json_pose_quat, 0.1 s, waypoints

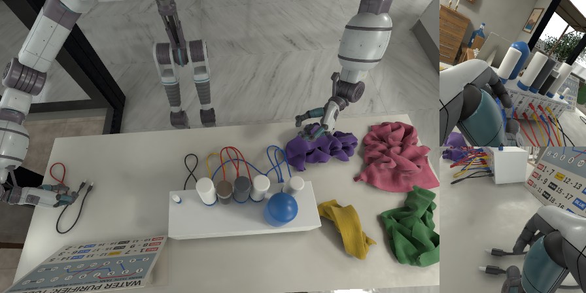R 614 -464 42, -39 27 -88, 55 84 1, 11, tips 24 36 133, 26 81 135, 9 54 93. L 479 473 189, 8 -90 -43, -98 0 -18, 12, tips 25 -36 133, 26 -81 135, 9 -54 93. Base. Camera 897 194 970, -43 -2 -90, 6 100 -5
{"right": {"position": [0.614, -0.464, 0.042], "rotation": [0.234, -0.276, -0.929, -0.075], "gripper": 0.011, "thumb": [0.024, 0.036, 0.133], "index": [0.026, 0.081, 0.135], "middle": [0.009, 0.054, 0.093]}, "left": {"position": [0.479, 0.473, 0.189], "rotation": [0.320, 0.565, -0.630, 0.426], "gripper": 0.012, "thumb": [0.025, -0.036, 0.133], "index": [0.026, -0.081, 0.135], "middle": [0.009, -0.054, 0.093]}, "base": [0.000, 0.000, 0.000]}

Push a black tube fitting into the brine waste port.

{"right": {"position": [0.608, -0.461, 0.038], "rotation": [0.260, -0.254, -0.927, -0.095], "thumb": [0.023, 0.036, 0.133], "index": [0.026, 0.081, 0.136], "middle": [0.009, 0.055, 0.093]}, "left": {"position": [0.479, 0.474, 0.189], "index": [0.025, -0.081, 0.135]}}
